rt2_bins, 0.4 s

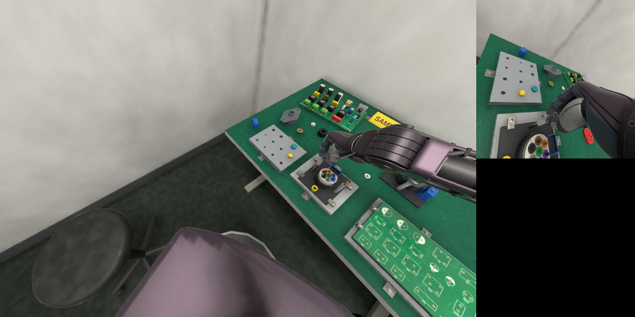R 467 -53 865, 4 2 -100, 89 45 4, 4, tips 13 30 104, 20 44 106, 5 49 105, -8 35 50, -18 34 45. Base. Camera 111 34 1254, 47 28 -84, 51 -86 0

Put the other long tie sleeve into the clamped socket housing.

0 127 128 100 128 128 128 255 129 129 128 128 128 128 128 128 128 128 128 128 128 128 128 128 128 128
